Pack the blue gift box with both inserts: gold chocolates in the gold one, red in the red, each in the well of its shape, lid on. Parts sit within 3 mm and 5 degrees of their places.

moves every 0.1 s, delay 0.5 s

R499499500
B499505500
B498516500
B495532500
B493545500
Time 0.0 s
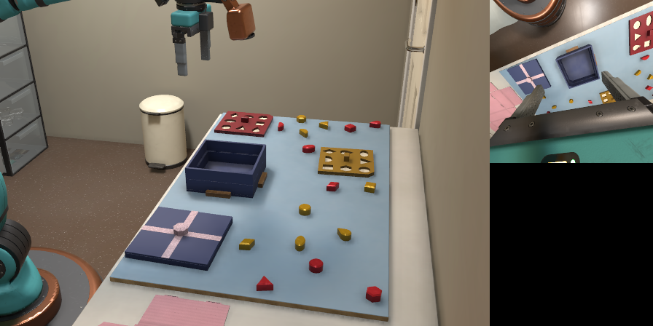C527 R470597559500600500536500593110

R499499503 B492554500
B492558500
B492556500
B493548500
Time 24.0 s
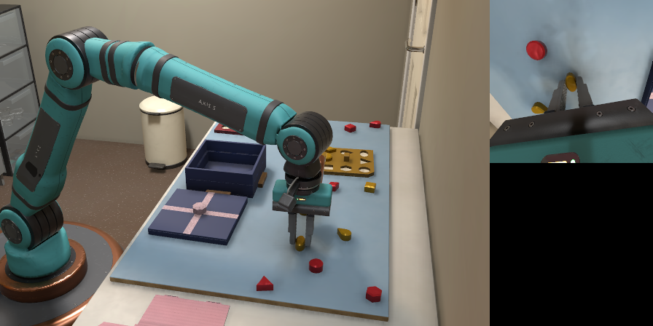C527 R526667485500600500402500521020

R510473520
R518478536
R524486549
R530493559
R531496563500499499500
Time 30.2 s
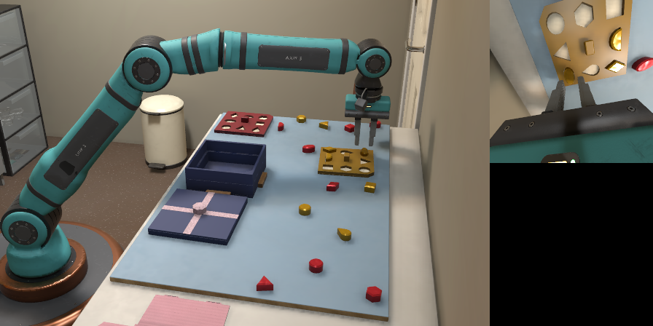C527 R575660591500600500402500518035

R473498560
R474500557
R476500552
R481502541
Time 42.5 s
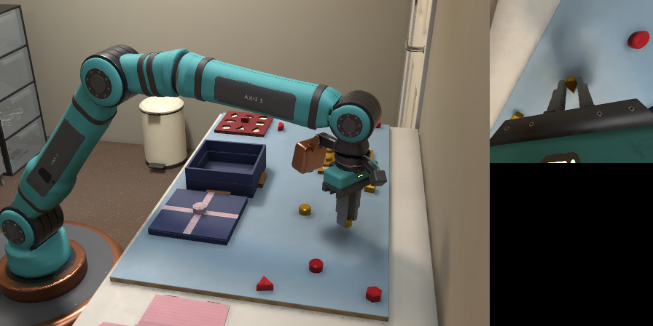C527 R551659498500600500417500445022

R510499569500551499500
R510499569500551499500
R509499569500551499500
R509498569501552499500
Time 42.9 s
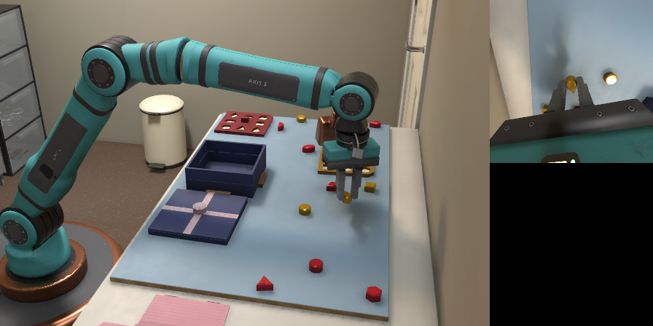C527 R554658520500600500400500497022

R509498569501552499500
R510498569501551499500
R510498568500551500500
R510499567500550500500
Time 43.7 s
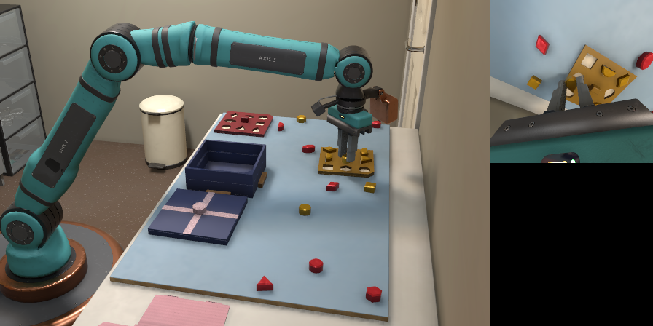C527 R562658566500600500461500592022

R501501511501509500500
R499500504
hold
hold
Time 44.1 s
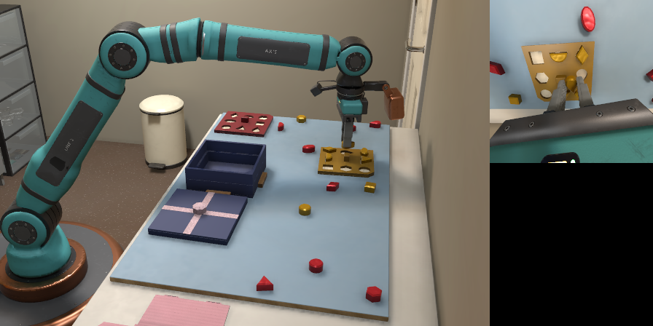C527 R564658585500600499510501599022

hold
hold
hold
R499498498
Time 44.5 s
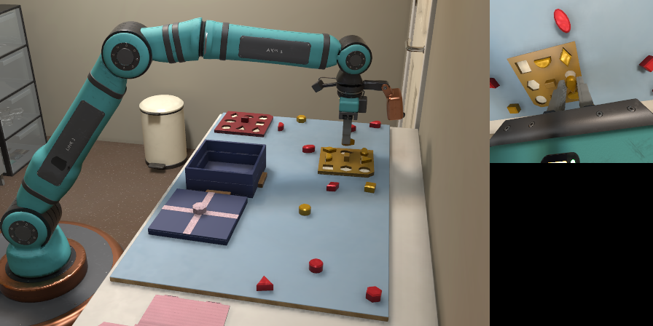C527 R565659588500600500518500598022

hold
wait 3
R498507499
R498514499
R498518499
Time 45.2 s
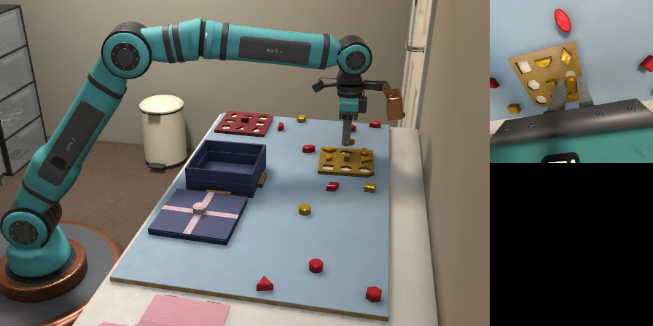C527 R565659588500600500518500598022

R499515499
R499510499
R499505499
R499502500
R499500500500500500507
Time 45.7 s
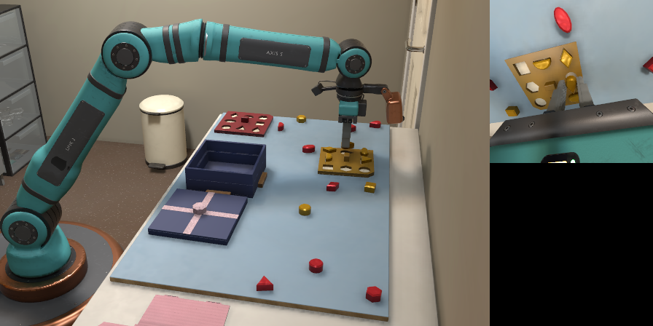C527 R565663588500600500518500598022

hold
hold
hold
R499497499
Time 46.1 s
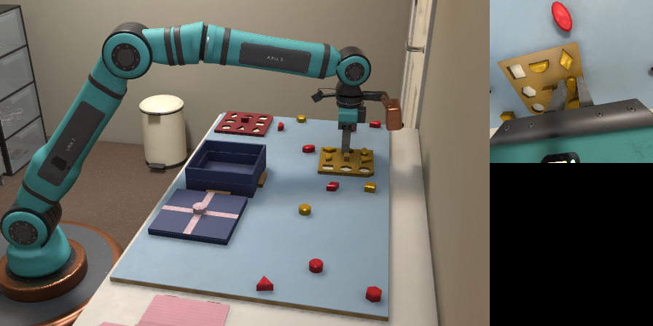C527 R565666588500600500518500598022

R499492499
R498485500
R497479503
R495478508500500499505
R491484519
R486491532500499500500
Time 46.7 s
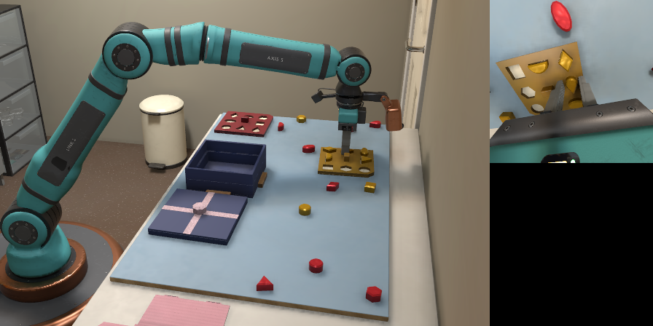C527 R565666588500600500518500598029

R480496546
R477498554
R475498558500499500500
R475499559
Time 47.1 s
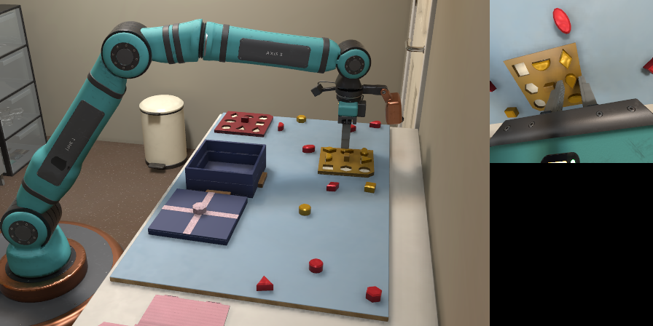C527 R564660590500600500518500598034

R474498560
R474499561500499500500
R474499560
R475499559
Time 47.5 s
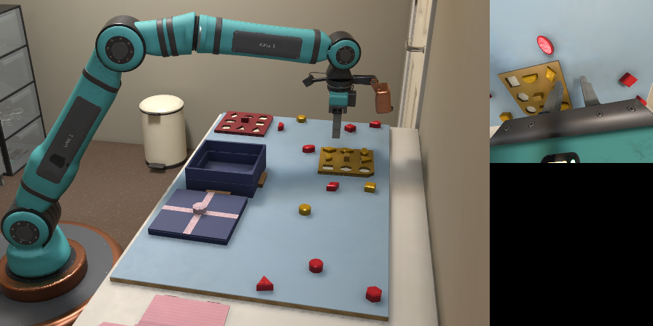C527 R558659604500600500517500599034

R477502554501499500500
R480503548
R485503534
R490502521
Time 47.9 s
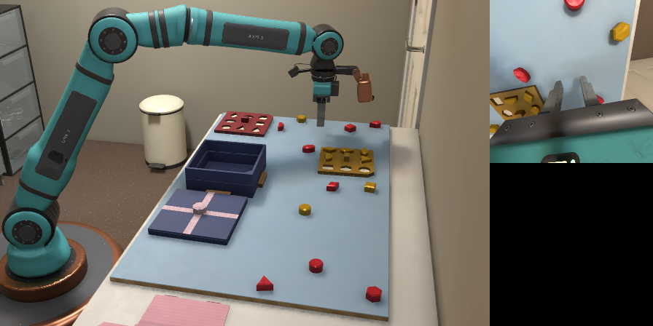C527 R549659627500600499516501599034

R495501509
hold
hold
hold
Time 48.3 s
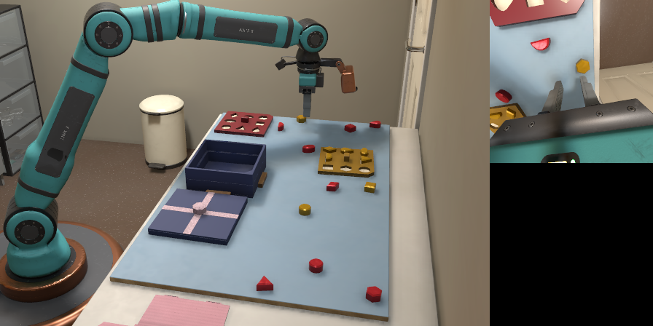C527 R542661644500600500515500599034

R498503500500499500500
R498508500500498500500
R498512500
R499513500
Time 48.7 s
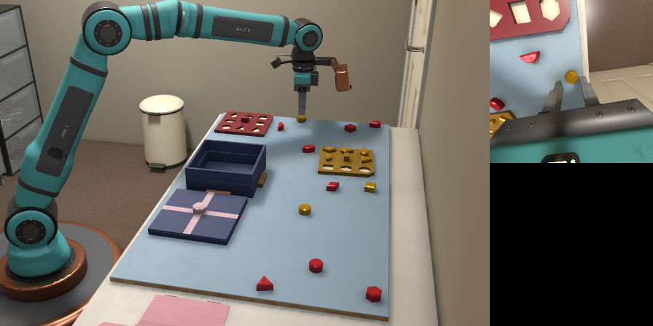C527 R541661647500600500515500599034

R499510499
R499506499
R499502499
hold
hold
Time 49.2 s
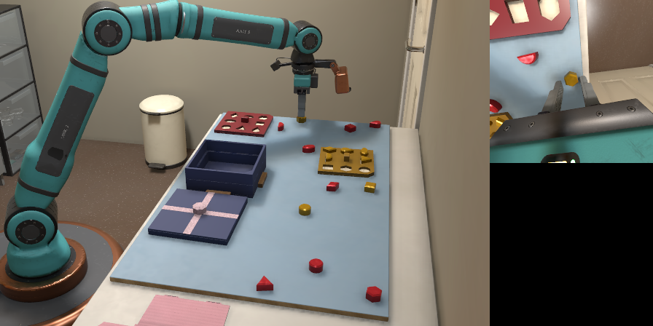C527 R541665647500600500513500599034

R499498500500500499497
hold
hold
R498498499500500500497
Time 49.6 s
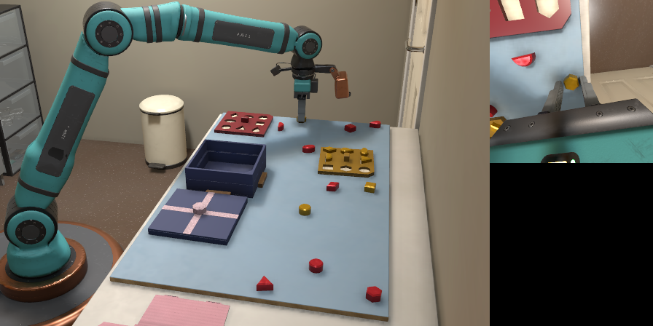C527 R541667647500600500513500599034

hold
R499499499500500500497
R499499500
R499499500500500500497
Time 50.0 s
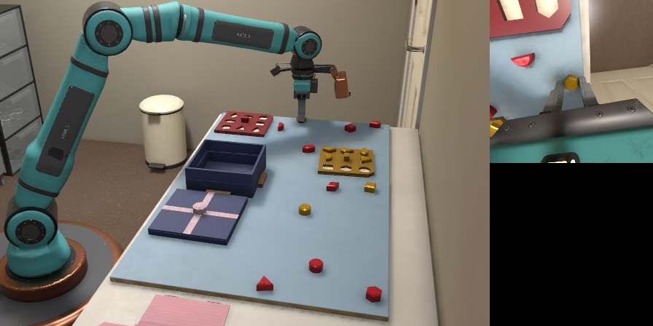C527 R541667647501600500513500599028

hold
hold
R499494499
R499485499
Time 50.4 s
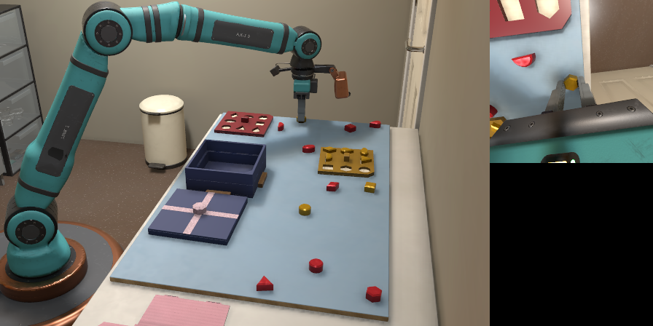C527 R541667647500600500513500599025

R500476494500499500500
R502471485500497500500
R506476471500495500500
R511485455500493500500
R513493443500491500500
R515498437500490500500
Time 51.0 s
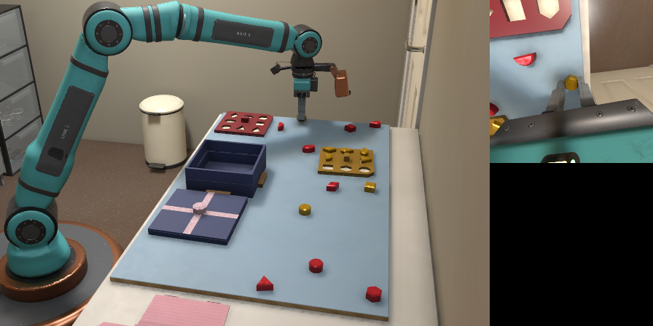C527 R541664646500600500513500599025

R515498434500489500500
R516498433500489500500
R516498432500489500500
R516498432500489500500
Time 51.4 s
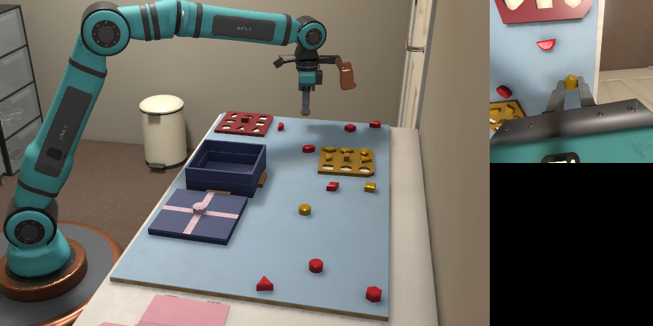C527 R544658634500600500505500600025

R515498433500489500500
R515499433499489499500
R516498433499489499500
R516499433499489499500
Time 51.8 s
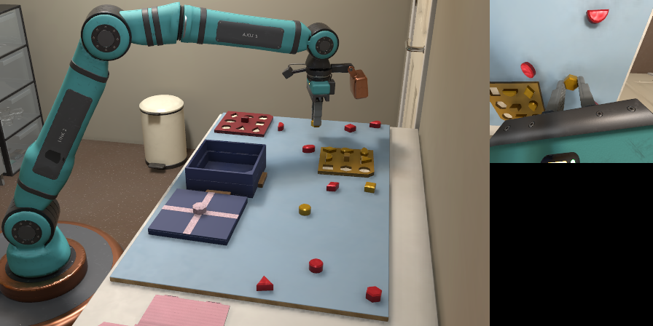C527 R550658612500600500492500600025

R515499436500490500500
R513501441500491500500
R510501453500492500500
R506501469
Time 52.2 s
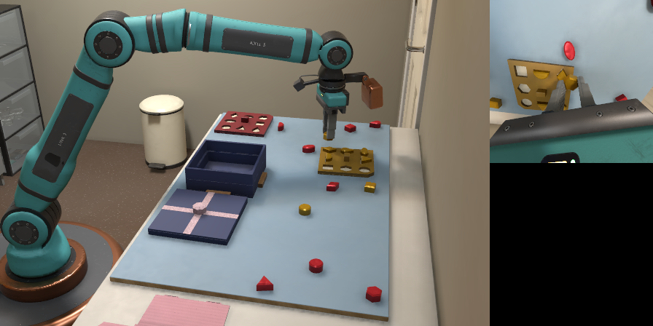C527 R556658586500600500478500598025

R503501484
hold
hold
R499499499
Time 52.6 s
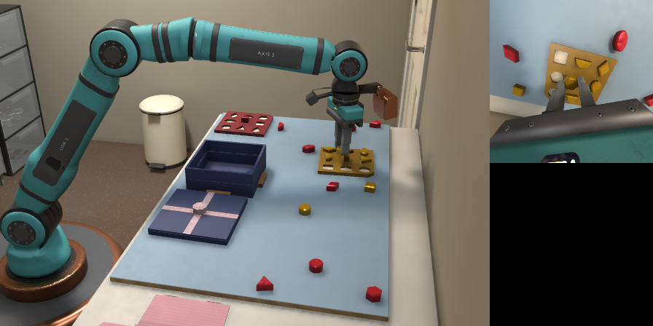C527 R561658569500600500469500595025

hold
hold
R499506499500499500500
R499513499
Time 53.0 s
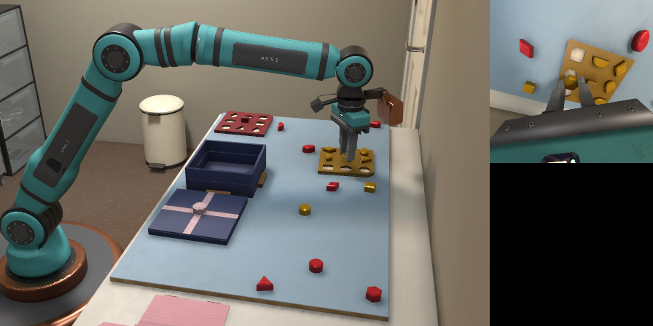C527 R562659565500600500467500594025

R499517499
R499515499
R499510500
R498506500
R499503500
R499500499500500500506
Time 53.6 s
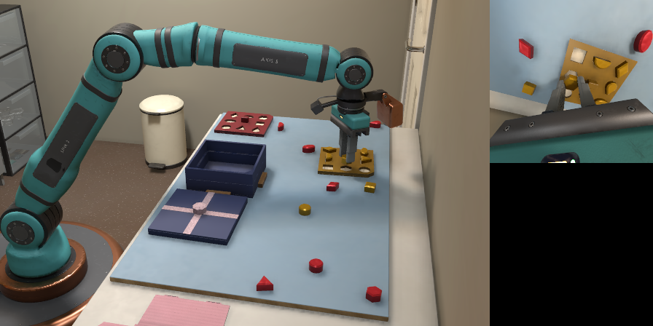C527 R562662565500600500466500594025

R499499499
hold
hold
R499497500
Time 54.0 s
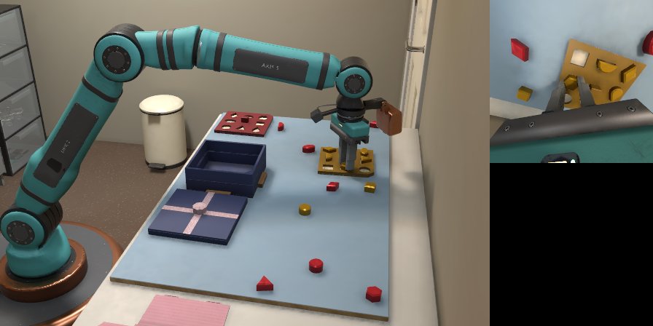C527 R562666565500600500466500594025

R499492500
R499486499
R497481497
R493480492500499500505
R486485481500496500500
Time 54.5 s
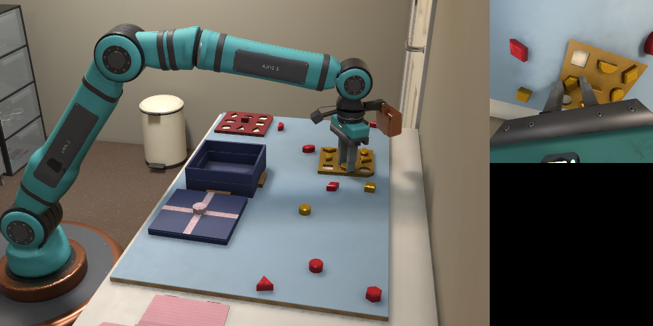C527 R562666565500600500466500594031

R479491468500493499500
R471497455500491499500
R465499446500490500500
R461498442500489500500
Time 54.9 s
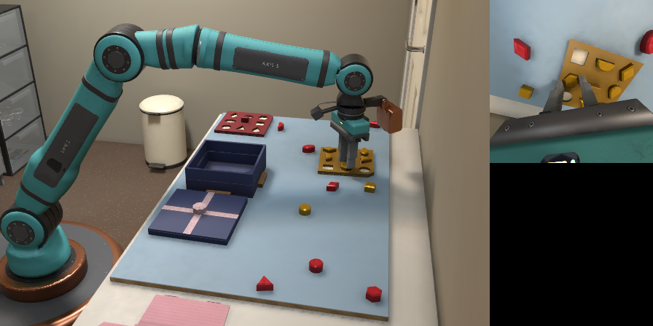C527 R561662564500600500466500594031

R461498441500488500500
R461499441500488500500
R461500442500488500500
R464501446500489500500
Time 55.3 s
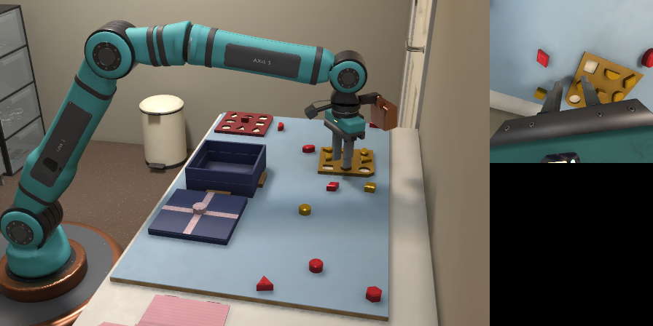C527 R553660551500600500457500590036

R468501453499491500500
R478502467499493501500
R486502479
hold
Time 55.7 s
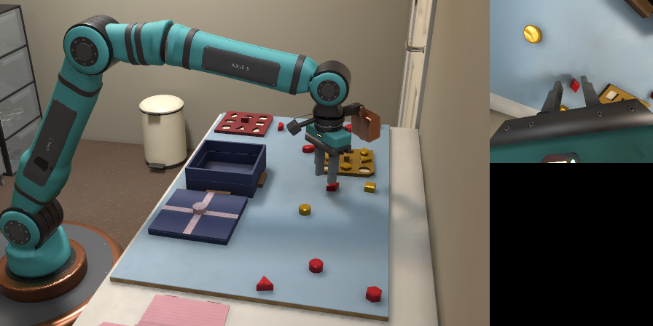C527 R540660531501600500445500583036

hold
R498499500500500500500
hold
hold
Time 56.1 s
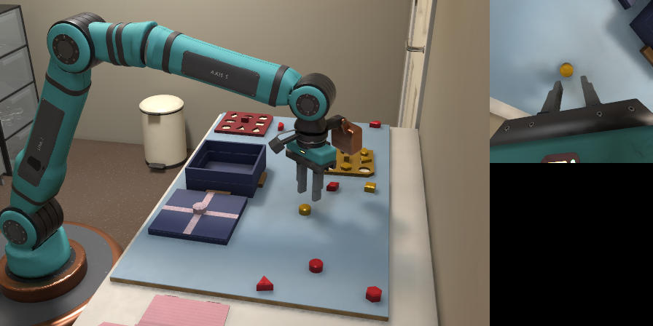C527 R532661518500600500437500578036

hold
hold
hold
R500499501
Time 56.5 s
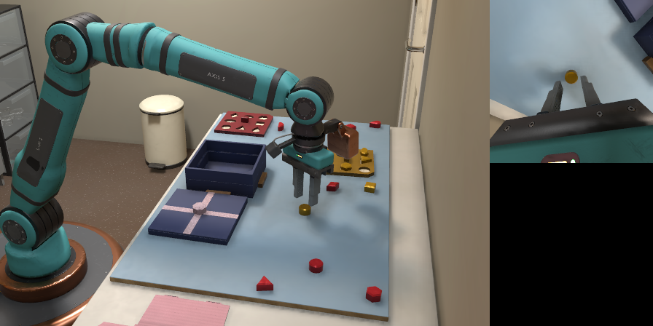C527 R531661517500600500437500578036

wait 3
R499503500
R498508499
R498512499
R499513500
R499510500
R500507501
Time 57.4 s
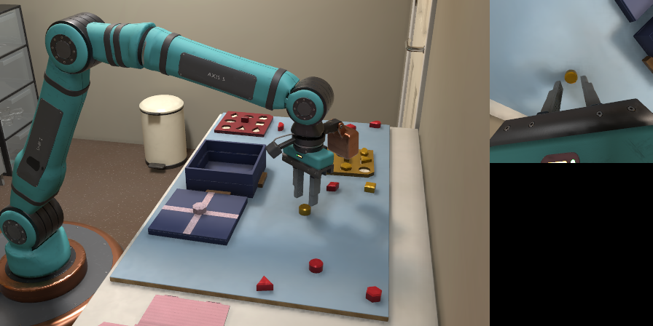C527 R531662517500600500437500578036

hold
hold
R499499500
R499498500500500500497
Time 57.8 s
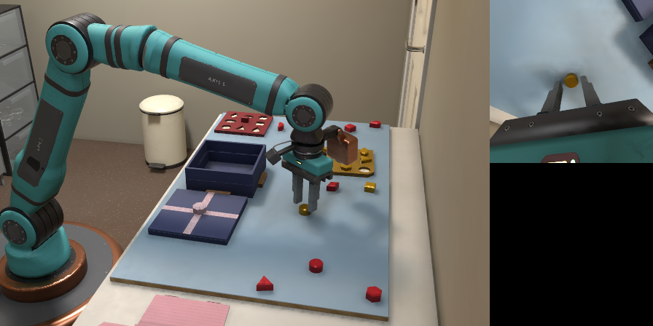C527 R531666517500600500437500578036

hold
R499498500500500500497
hold
R499499500500500499497
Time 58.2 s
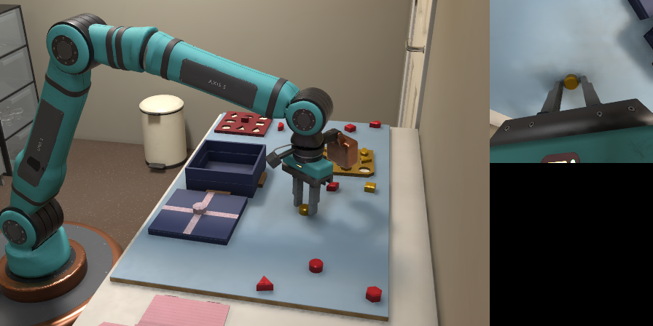C527 R531667517500600500437500578036

hold
R499499501500500500497
hold
R499496501
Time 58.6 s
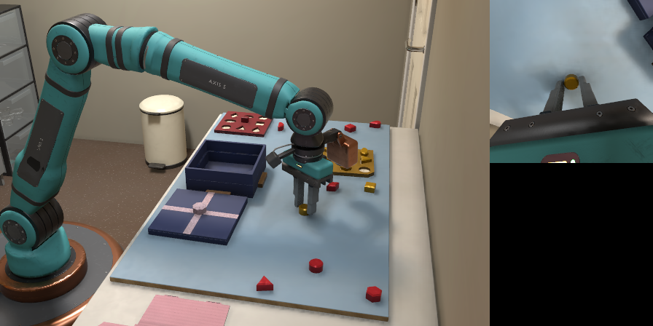C527 R531667517500600500437500578027

R499492501
R503486505500498500500
R510480511500495500500
R520480522500490500500
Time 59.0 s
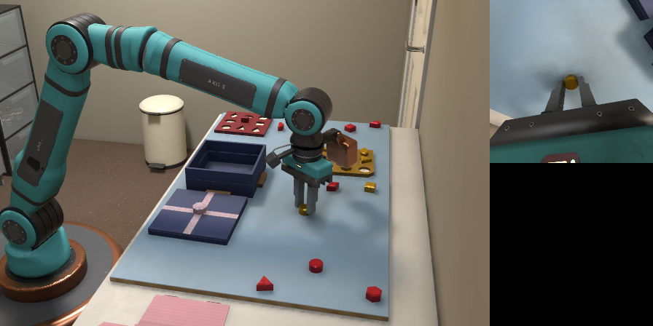C527 R531667517500600500437500578026

R530482534500485500500
R539488543500481500500
R544493549500478499500
R546497551500477499500
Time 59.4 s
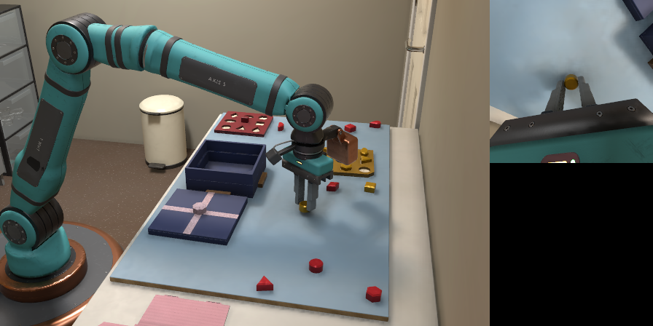C527 R533663519500600500435500576026

R546498552500477499500
R546499552500477500500
R546499552500477500500
R544499549500478500500
